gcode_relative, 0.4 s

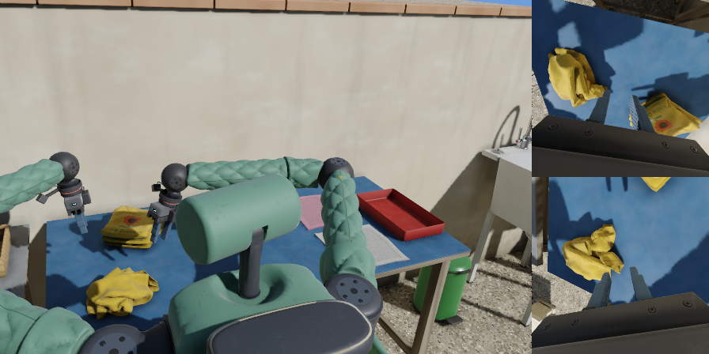R 677 64 959, 0 28 -96, 54 -81 -23, 34. L 782 281 977, -5 -16 -99, 100 -2 -4, 34. Base. Camera -552 253 1736, 83 -37 -41, -38 -92 5

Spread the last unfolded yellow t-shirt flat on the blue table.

T1 G91 G1 X-23.9 Y-1.0 Z-20.8 A6.3 B6.0 C-10.7 S34.2
T2 G91 G1 X-29.1 Y-13.1 Z-14.4 A-0.4 B3.6 C8.9 S34.5
